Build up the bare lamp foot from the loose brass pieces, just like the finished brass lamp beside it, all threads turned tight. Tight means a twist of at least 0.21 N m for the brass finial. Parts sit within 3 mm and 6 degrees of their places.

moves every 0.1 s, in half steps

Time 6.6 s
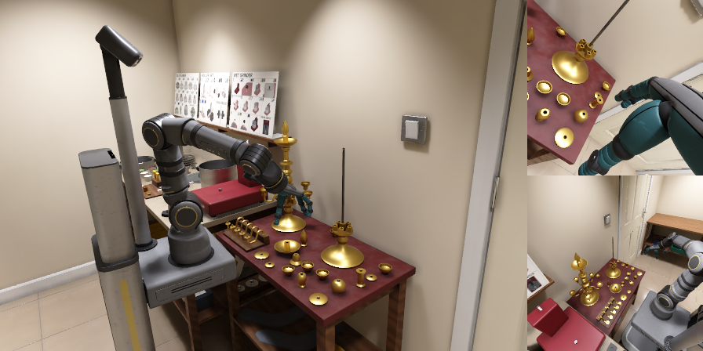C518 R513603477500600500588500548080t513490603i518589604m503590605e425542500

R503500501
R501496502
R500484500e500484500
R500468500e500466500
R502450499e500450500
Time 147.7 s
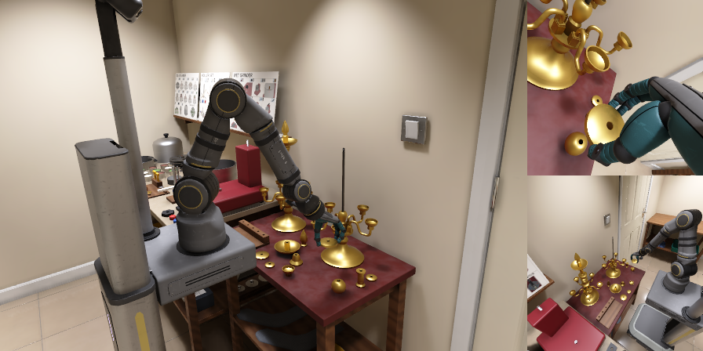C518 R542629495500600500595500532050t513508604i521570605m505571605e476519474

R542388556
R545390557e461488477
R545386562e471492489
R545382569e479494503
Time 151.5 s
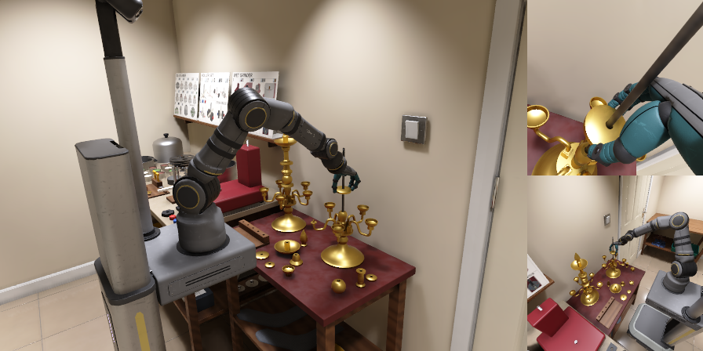C518 R562610539492595530595498532050t513508604i521570605m505571605e489527472

R500598500
R500572500
R499548498
R499524498
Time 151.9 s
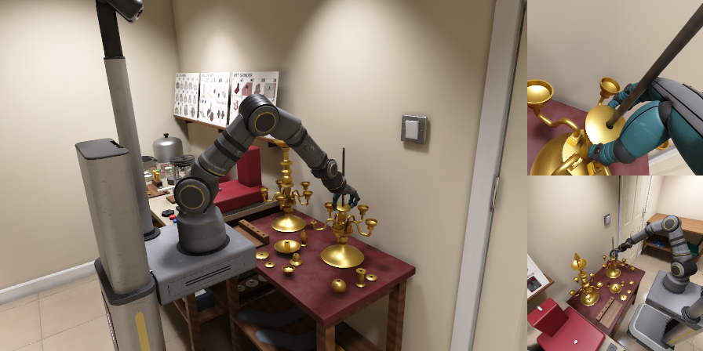C518 R562624539492595530595498532050t513508604i521570605m505571605e494531477

hold
hold
hold
Rt501506500i499496500m500498500
Rt500499500i500499500m500499500
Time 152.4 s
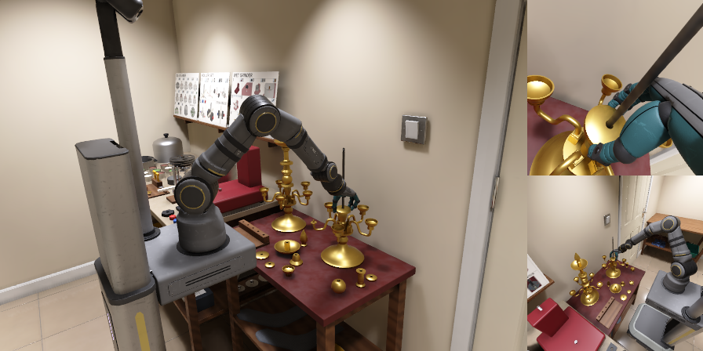C518 R562626539492595530595498532050t513508604i521570605m505571605e495531478

Ri500501500m500501500
R500500500t500498500i500502500m500502500
Rt500498500i500502500m500502500
Rt500497500i500503500m500503500
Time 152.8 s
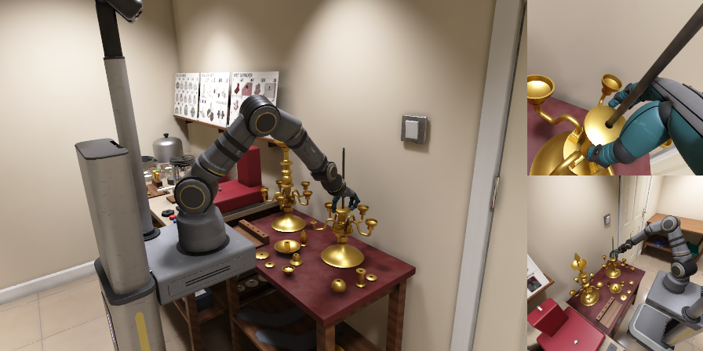C518 R562626539492595530595498532055t513506604i521573606m505573605e495531478

Rt500493500i500507500m500506500
Ri499506500
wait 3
Rt499500500
hold
hold
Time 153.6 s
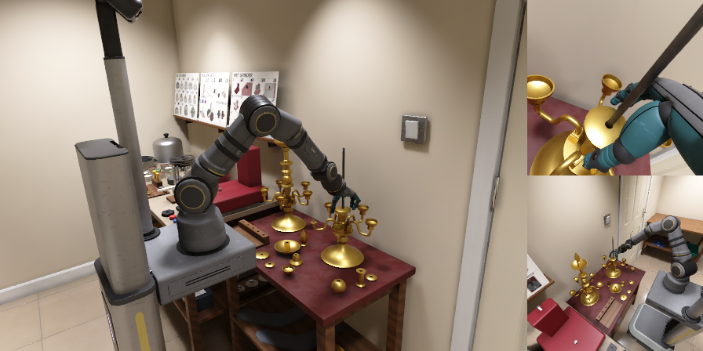C518 R562626539492595530595498532067t513499604i520579606m505579605e495531478

R505486488
R508474474
R514462445
R513464423500502500500
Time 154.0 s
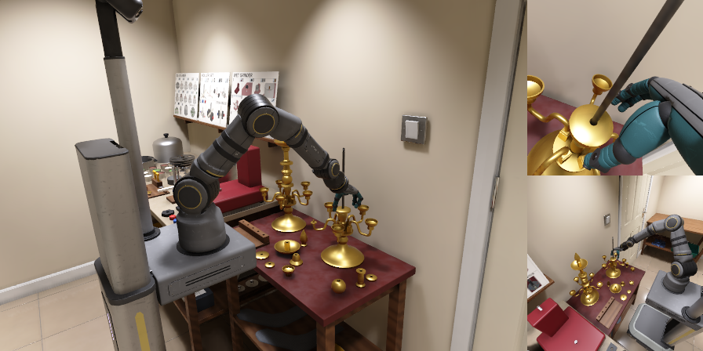C518 R563622535492595530595498532067t512499604i520579606m505579605e494531473

R498476397501508502500
R476498387501514502500
R460530384499520503500
R455556392499520503500
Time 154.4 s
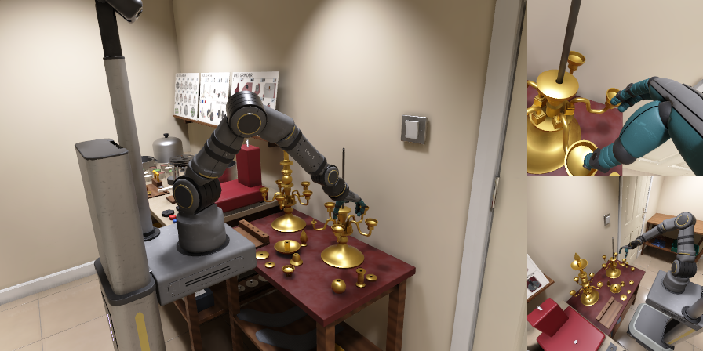C518 R559622513494595530597499523067t512499604i520579606m505579605e487528461

R457580402499520503500
R461594409501518502500
R465604421498516501500e534524506
R469610428498514501500e548538502
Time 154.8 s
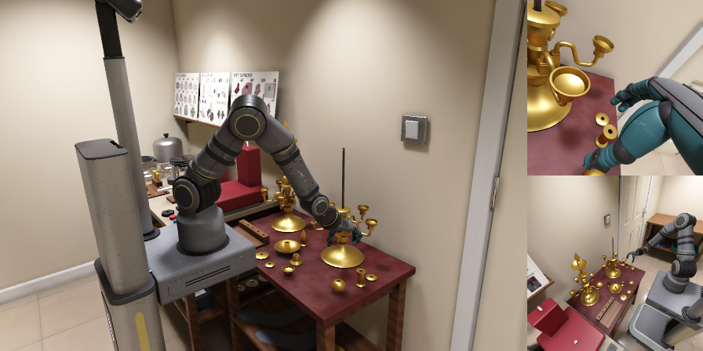C518 R552639498497595531599499512067t512499604i520579606m505579605e489529459

R474608439498512501500
R478602450498510501500
R486584469
R493562483
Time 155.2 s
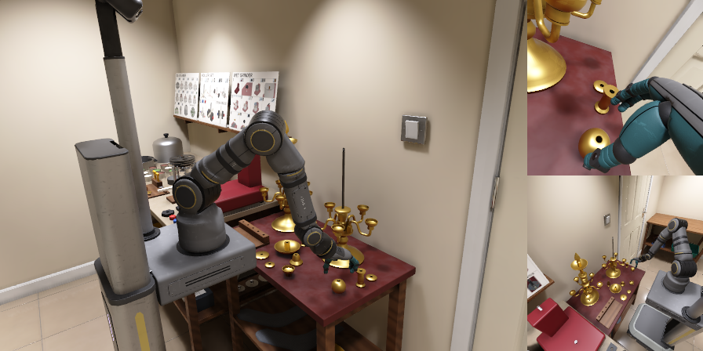C518 R548657489498595531600500507067t512499604i520579606m505579605e498539458

R497534495
R499514498
hold
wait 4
R501498502
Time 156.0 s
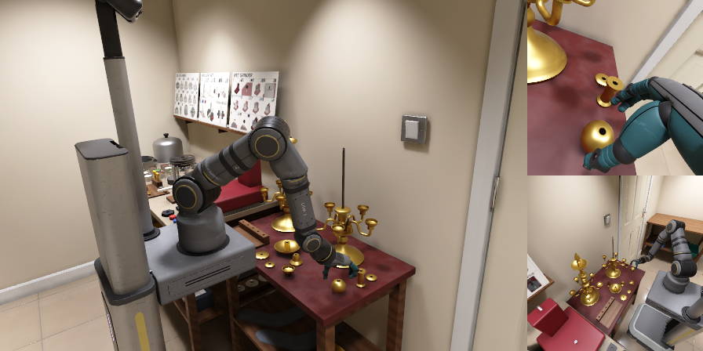C518 R548660489498595531600500507067t512499604i520579606m505579605e501542458

hold
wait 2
R502512499t500502500i500499500m500499500
R502524499t500505500m500497500
R501536502t500503500
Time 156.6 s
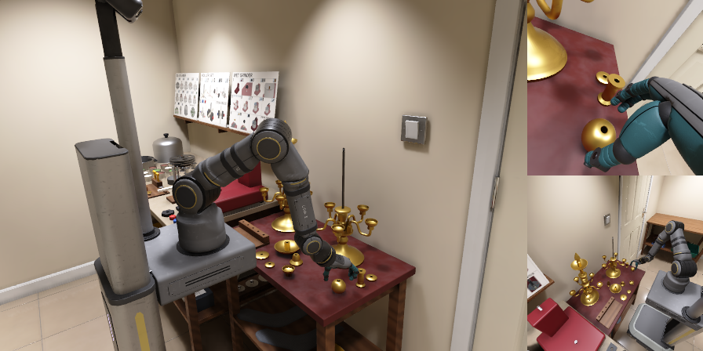C518 R548662489498595531600500507063t513502604i520578606m505577605e502544458

R501540502t500502500
R500538500500502500500t500506500i500496500m500496500
R502532499t500501500i500501500m500499500
R500518500t500499500i500498500
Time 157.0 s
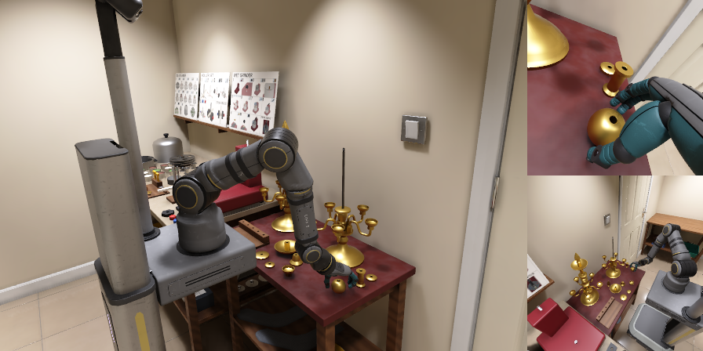C518 R548669489498595531600500506058t513505604i520577606m505575605e505549458

R500508500
hold
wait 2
Rt500505500i500496500m500495501
hold
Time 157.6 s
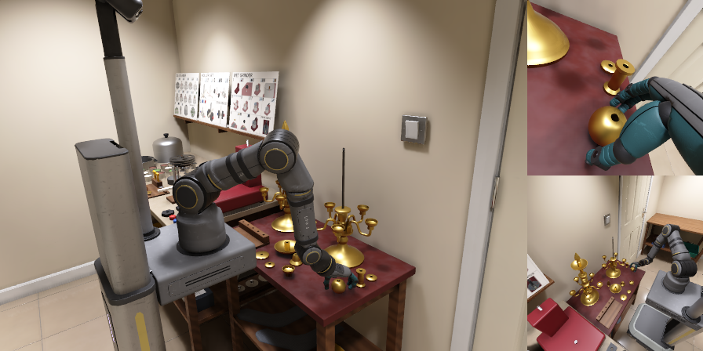C518 R548669489498595531600500506058t512504604i520575606m505574605e506550458

Rt500505500i500496500m500495500
Rt500505500i500496500m500495500
Rt500505500i500496500m500495500
Ri500495500m500495500
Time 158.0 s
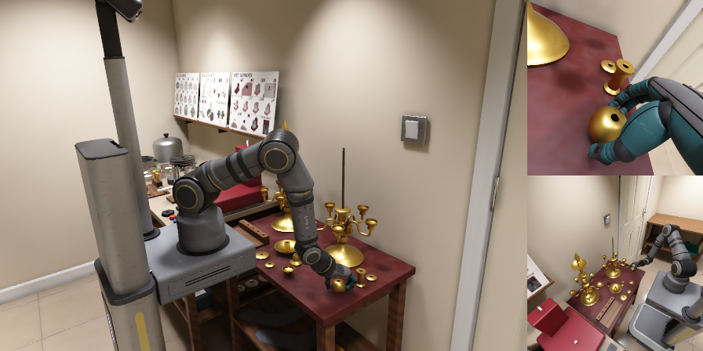C518 R548669489498595531600500506046t513510604i520569606m505568605e506550458

Rt500504500i500495500m500495500
Rt500504500i500495500m500500499
Rt500501500i500499500m500499500
Rt501507499i500497499m500496499
Rt501515498i499493499m500491498
Rt501519496i499490498m500490497
R501490502i499491499
R501472502t501519496i499489498m500489497
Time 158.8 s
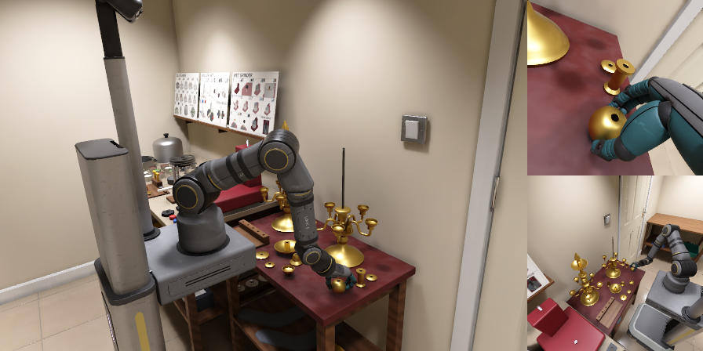C518 R548669489498595531600500506039t513514604i520565605m505565605e506550458

R502444503
R503416505
R505392516t502519496i499490499
R507378528
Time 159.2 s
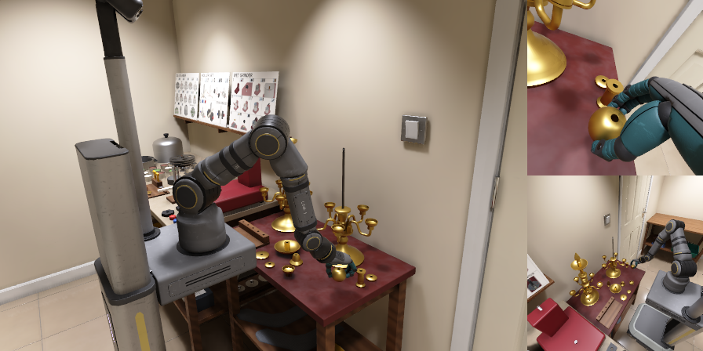C518 R549657490498595531600500506038t512514604i520565605m505565605e499540459

R513370541
R514366548
R515366549
R513366550
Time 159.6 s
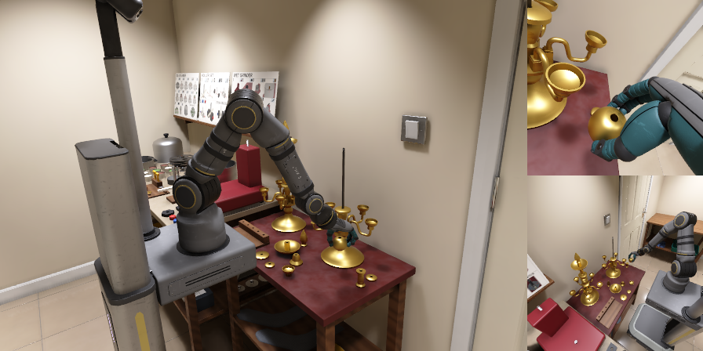C518 R551633498498595531600500506038t512514604i520565606m505565605e484525464

R513366550
R516366551
R516366551
R516366551
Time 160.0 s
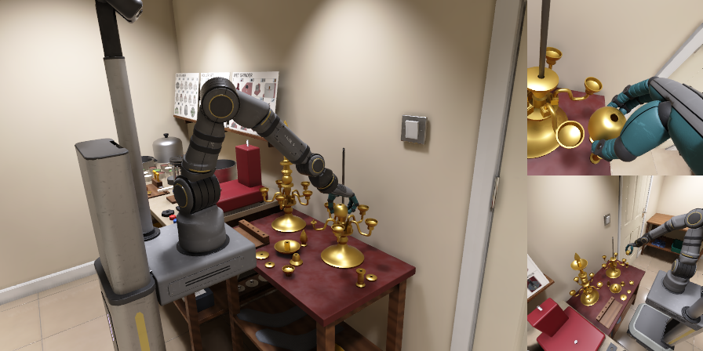C518 R553609507498595530600500506038t512514604i520565606m505565605e471518463

R516364551
R516364551
R516366555
R515368558
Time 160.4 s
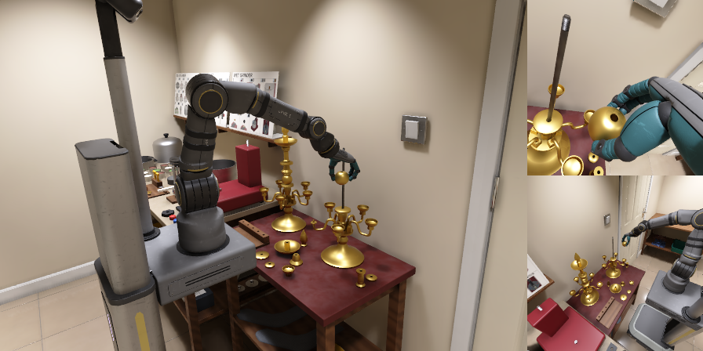C518 R556585516498595530600500506038t512514604i520565606m505565605e464516465

R518372563
R521376571e526504517
R524396581
R525428590
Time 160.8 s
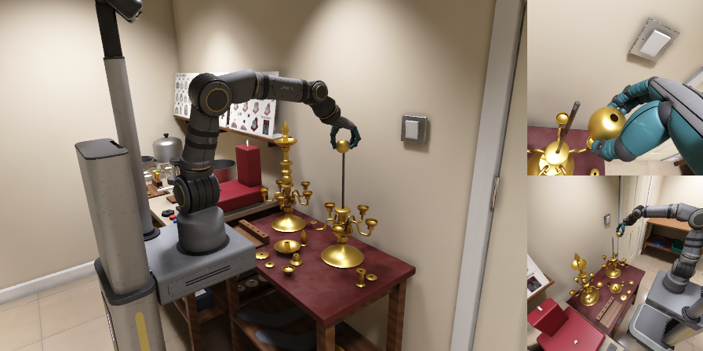C518 R559563529498595531600500506038t512514604i520565606m505565605e468516469

R523470579t503519496i498490498m500490498
R514510552
R506526522
R500520504
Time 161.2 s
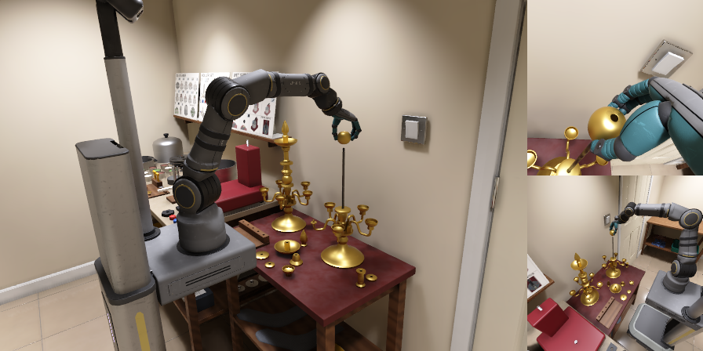C518 R562562539498595531600501506038t513513604i520565605m505565605e476519472

R499506498502498499500
hold
hold
hold
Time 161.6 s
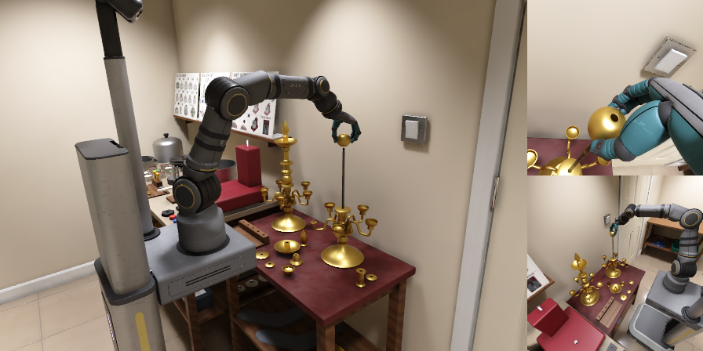C518 R562564539498595531600500507038t513513604i520565605m505565605e476519472

R502500499
R501502497
R501506497
R501504497
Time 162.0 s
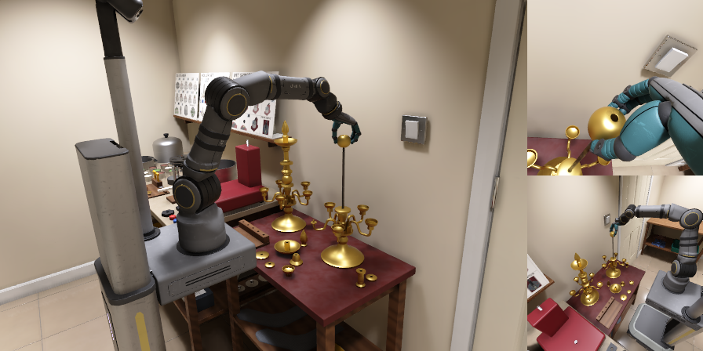C518 R562565539498595531600500507038t513513604i520565605m505565605e476519472

R500506500
R500508500
R500508500
hold
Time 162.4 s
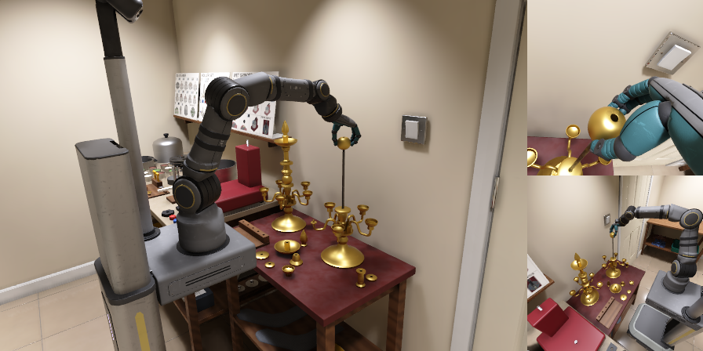C518 R562566539498595531600500507038t513513604i520565605m505565605e476519472

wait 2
Rt501520496
hold
R501496497
hold
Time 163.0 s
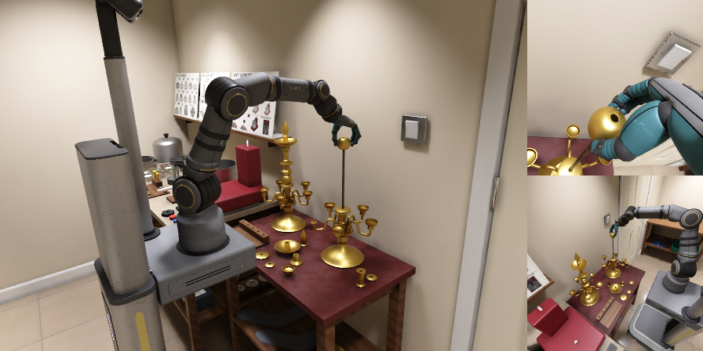C518 R562566539498595531600500507038t513513604i520565605m505565605e476519472

hold
hold
R500514500
R500536500
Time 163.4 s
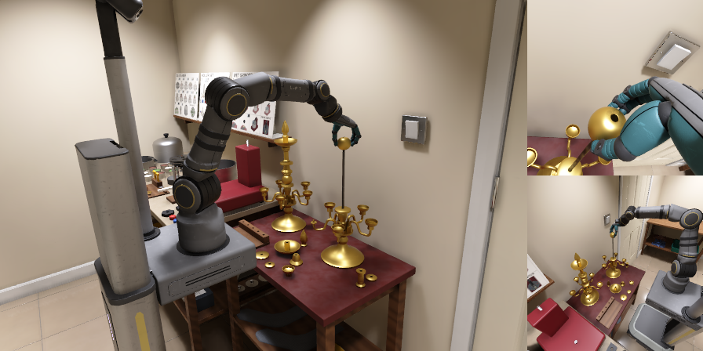C518 R562567539498595531600500507038t513513604i520565605m505565605e476519472

R500566500
R501586497
R501600497e522510501
R499606498e528514504
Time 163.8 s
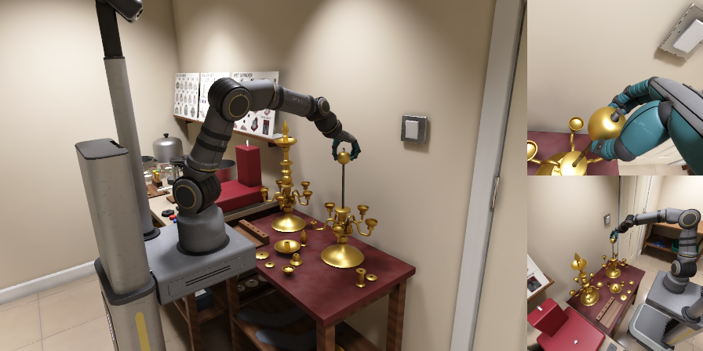C518 R562581539498595531600500507038t513513604i520565605m505565605e478520472

R499610498
R499610498
R500610500
R500606500
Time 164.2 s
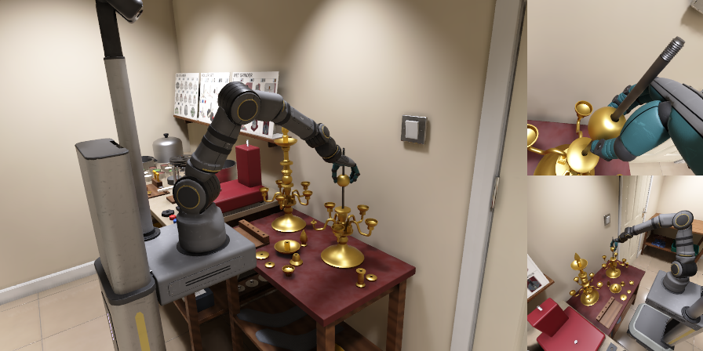C518 R562601539498595531600500507038t513513604i520565605m505565605e483523475

R501596497
R499580498e521518541
R499558498t500520496
R499540498
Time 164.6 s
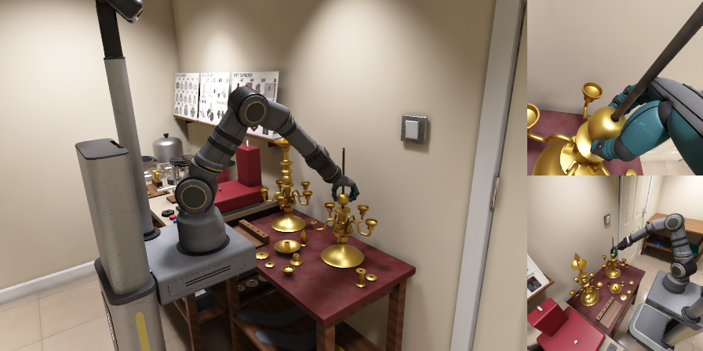C518 R562617539498595531600500507038t513514604i520565605m505565605e488526482

R501520497
hold
hold
hold
R502500499t501510499i500495500m500495499
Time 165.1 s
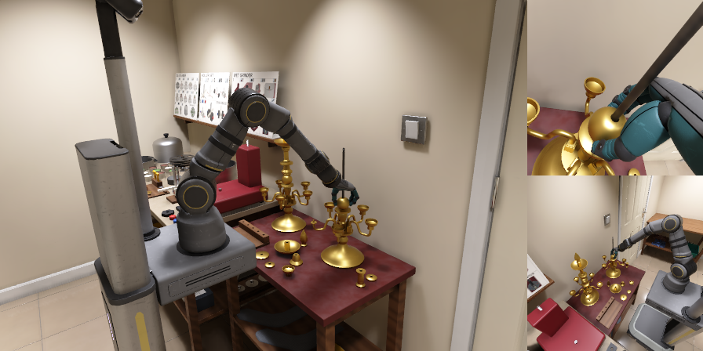C518 R562620539498595531600500507039t512513605i520565606m505565606e488527484

Rt500501500i499500500m500499500
Rt500499500i500501500m500501500
Rt500499500i500502500m500502500
Rt500499500i500502500m500502500
Rt500498500i500503500m500503500
R500500500t500492500i500508500m500508500
Ri500506500
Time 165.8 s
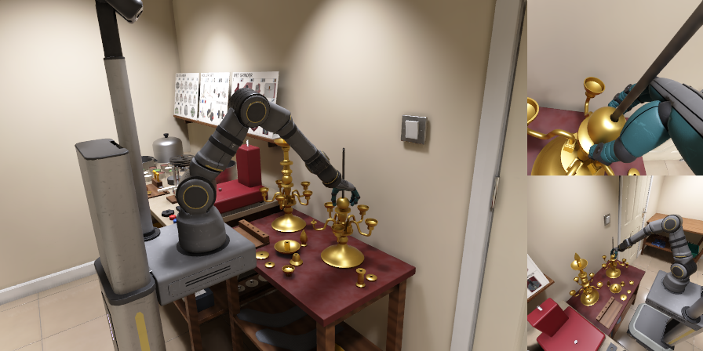C518 R562620539498595531600500507052t512507605i520572606m505571606e488527484

Rt501496500
hold
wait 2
R502486487
R502474471
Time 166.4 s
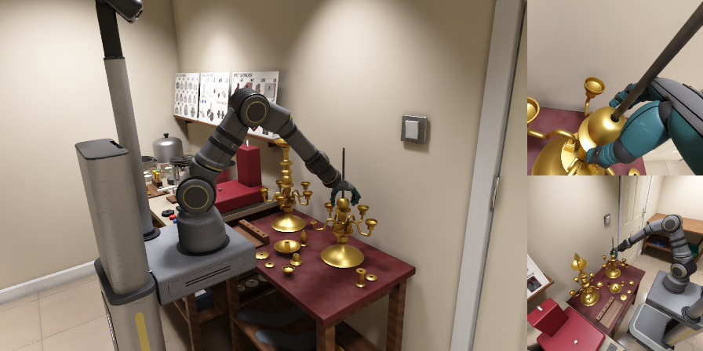C518 R562620539498595531600500507057t513504605i520574606m505574606e488526484

R504462440500496500500
R504462416497486499500
R506478404492466498500
R506498404486444496500
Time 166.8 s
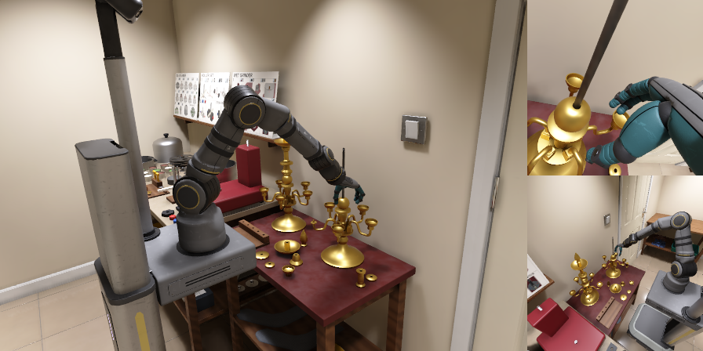C518 R563614526496596529599500515057t513504605i520574606m505574606e486525469

R511518415484428493500
R517534423485422490500
R525560437487422489500
R531584445488422488500
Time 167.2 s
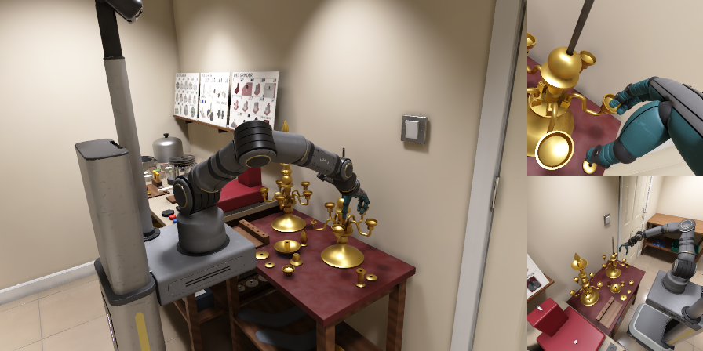C518 R565619511491598516582499557057t513504605i520574606m505574606e493546440

R535608461487424486500
R538624471489428485500
R541634483489432485500
R541636490490438487500
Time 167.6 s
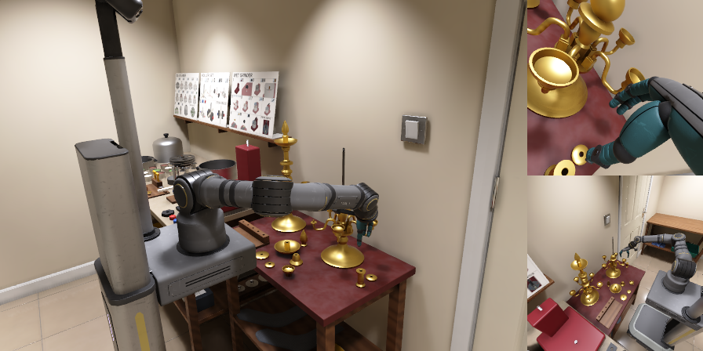C518 R572640504494600506549498587057t513504605i520574606m505574606e501573437

R536630495491446489500
R530618496494456490500
R521594497495472491500
R511568498496484493500
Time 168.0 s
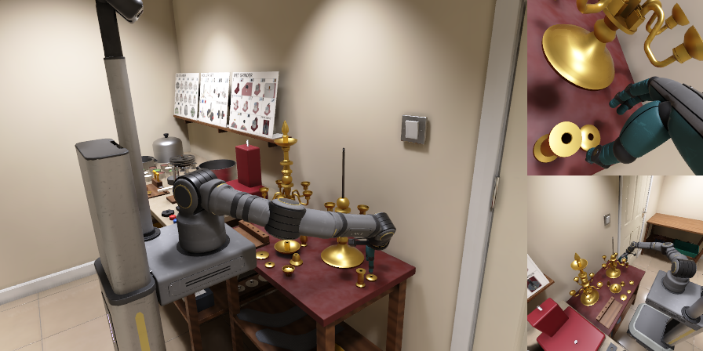C518 R577662503498600501522499598057t513504605i520574606m505574606e507591448

R504538500
hold
R502502499
hold
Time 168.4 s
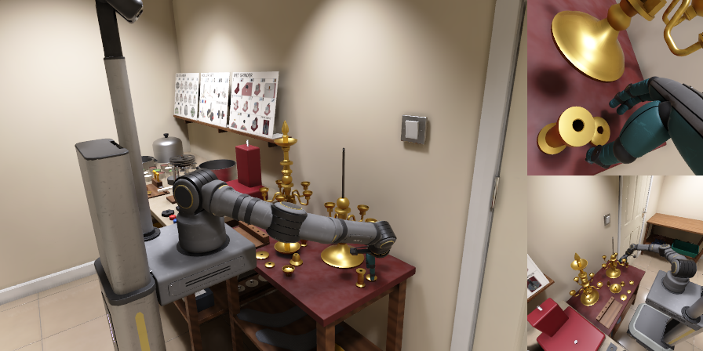C518 R578667503500600500519500598057t513504605i520574606m505574606e508593450

hold
R501510502t500502500i500498500m500497500
R501522502t500503500i500499500m500499500e499524510
R501530502t500509500i500496500m500496499e498526513
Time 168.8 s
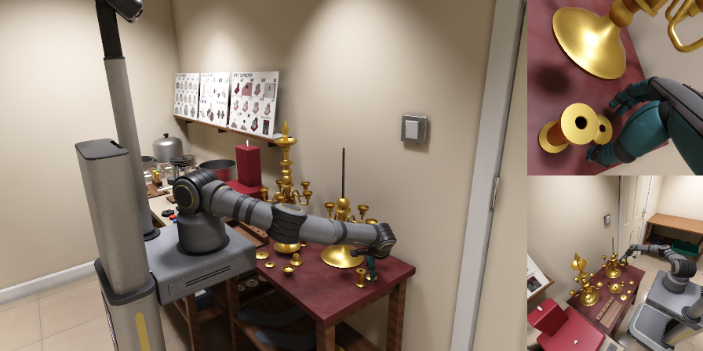C518 R578669503500600500519500598054t513506605i520573606m505573606e508595451

R500528500t499500500i500501500m500499500
R500518500t500506500i500496500m500495500
Rt500498500i500499500m500499500
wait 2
Rt500502500i500498500m500497500
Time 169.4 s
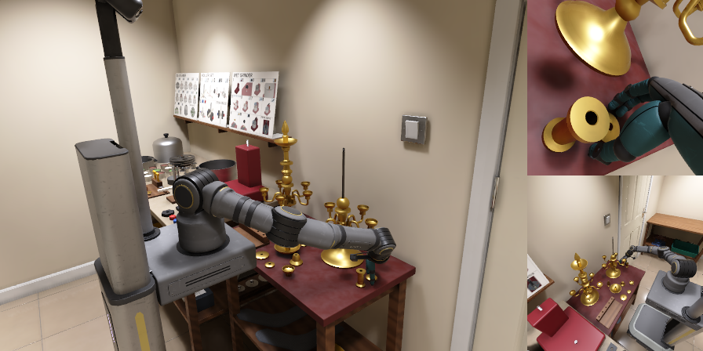C518 R578672503500600500519500598048t513509605i520570606m505571605e508597452

Rt500504500i500496500m500495500
hold
Rt500504500i500495500m500495500
Rt500504500i500495500m500495500
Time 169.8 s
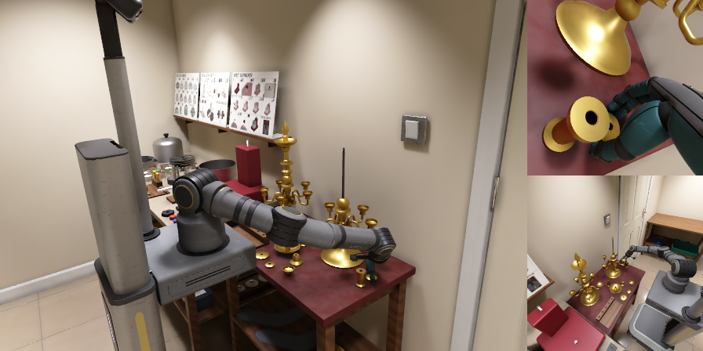C518 R578672503500600500519500598041t513512605i520567606m505565605e508597452

Rt500504500i500495500m500495500
Rt500504500i500494500m500495500
Rt500505500i500494500m500495500
Rt500505500i500494500m500495500
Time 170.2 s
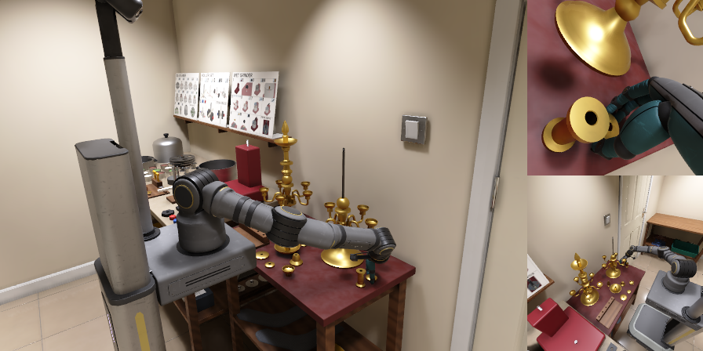C518 R578672503500600500519500598033t513515605i520561606m505560605e508597452

Rt500501500i500493500m501500500
Ri500493500
Rt500504499i500497499m500498499
Rt500510499i499496499m500495499
Rt501514497i499495498m499494498
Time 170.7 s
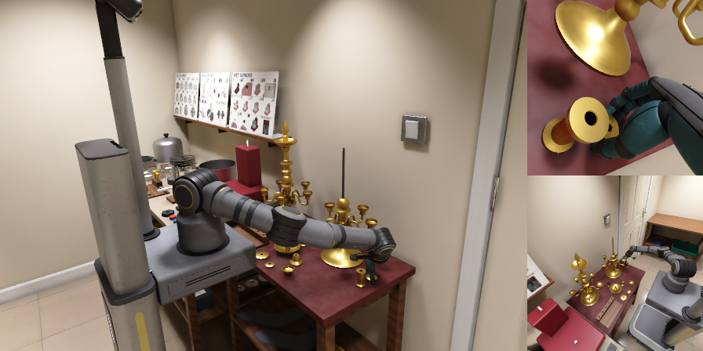C518 R578672503500600500519500598031t513515605i521559606m506559605e508597452

Rt501514497i499494498
R501496497i499493498m500494498
R502488499
R500472500
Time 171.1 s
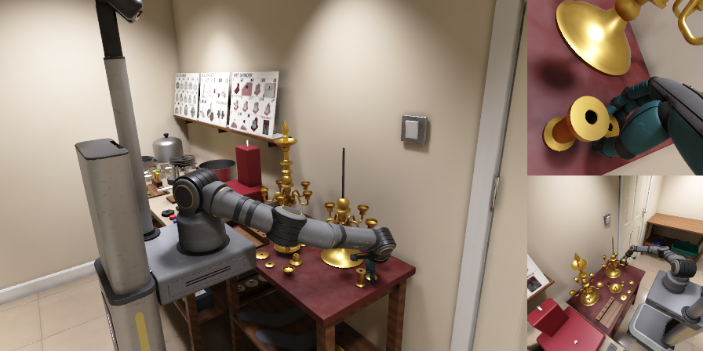C518 R578672503500600500519500598029t513517605i520559605m505559605e508597452

R498456501501502502500
R497430502501504502500
R494404506500506500500
R487382510500512500500
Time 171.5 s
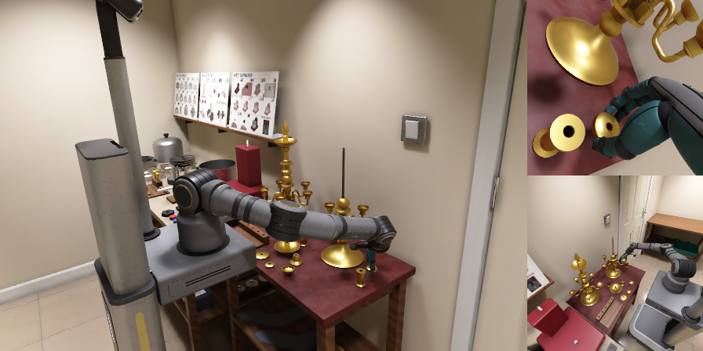C518 R578660503500600500521500598029t513517605i520558605m506559605e507590447

R479370515500518500500e481416451
R473366518501522502500
R472364519502524499500
R472362519501524502500
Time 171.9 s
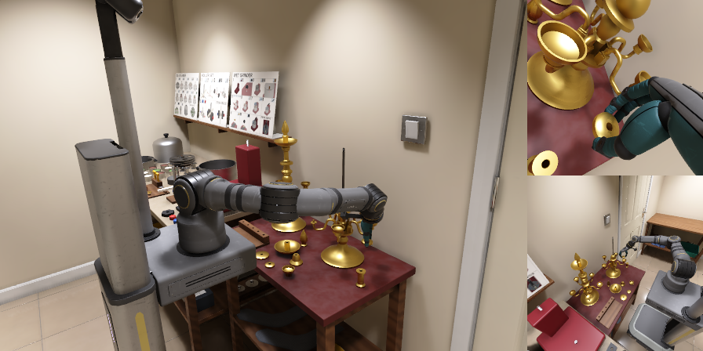C518 R574637506500600500533500594029t513517604i520558605m506559605e503574439

R472362519501526502500e468404484
R473362521501526502500
R474364520500524500500
R474364520500524500500
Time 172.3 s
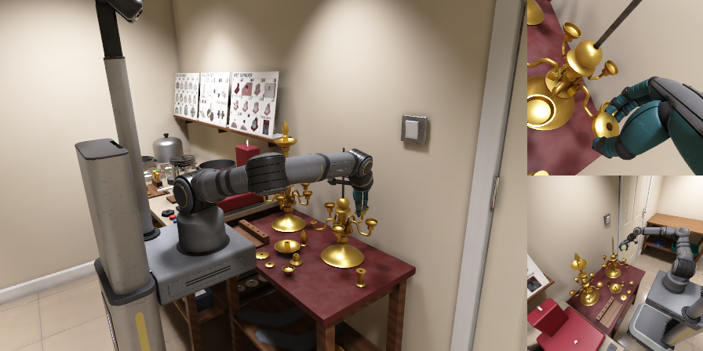C518 R569612510500600500548500588029t513517604i520558605m506559605e497556438

R473362521500524500500e461418513
R474362522501526502500e460424519
R474364527501526502500e462428527
R476368535501528502500e465430539
